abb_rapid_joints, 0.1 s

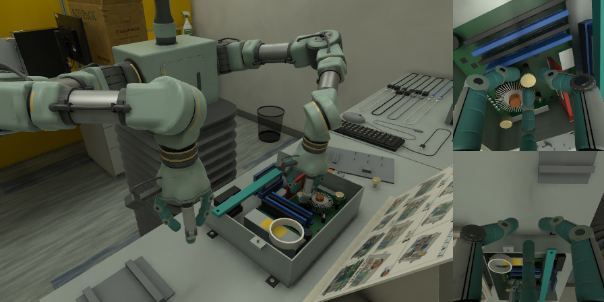R joints 115 51 -109 101 -109 106 42, 491 -303 187, 0 0 -100, -87 49 0, 32, tips 0 -24 147, 21 12 147, -21 12 147. L joints 102 16 -115 86 -95 86 -133, 512 59 71, -10 0 -99, -98 -15 10, 28, tips 0 22 146, 19 -11 146, -19 -11 146. Torso joints 313. Base. Camera 833 -525 587, -62 59 -51, 70 72 -2
T_ROB_R: MoveAbsJ [114.9,51.2,-109.4,100.6,-108.7,105.9,42.2], vmax, fine, tool0;
T_ROB_R: g_MoveTo 32.4;
T_ROB_R: Set_thumb [0.0,-24.2,146.8];
T_ROB_R: Set_index [20.9,11.9,146.9];
T_ROB_R: Set_middle [-20.9,12.4,146.9];
T_ROB_L: MoveAbsJ [102.3,15.5,-114.9,85.8,-95.1,85.6,-132.7], vmax, fine, tool0;
T_ROB_L: g_MoveTo 27.5;
T_ROB_L: Set_thumb [0.0,21.9,146.1];
T_ROB_L: Set_index [19.0,-10.7,146.3];
T_ROB_L: Set_middle [-18.5,-11.1,146.3];
Set_torso [312.9];
Set_base [0.0,0.0,0.0];

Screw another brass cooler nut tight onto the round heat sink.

T_ROB_R: g_MoveTo 32.1;
T_ROB_R: Set_thumb [0.0,-24.4,147.2];
T_ROB_R: Set_index [20.9,11.8,146.9];
T_ROB_R: Set_middle [-20.5,12.3,146.8];
T_ROB_L: MoveAbsJ [101.9,15.8,-113.9,85.4,-95.6,86.7,-98.7], vmax, fine, tool0;
T_ROB_L: g_MoveTo 28.1;
T_ROB_L: Set_thumb [0.0,22.1,146.1];
T_ROB_L: Set_index [19.3,-11.3,146.3];
T_ROB_L: Set_middle [-19.2,-11.3,146.5];
Set_base [0.0,-0.2,0.0];
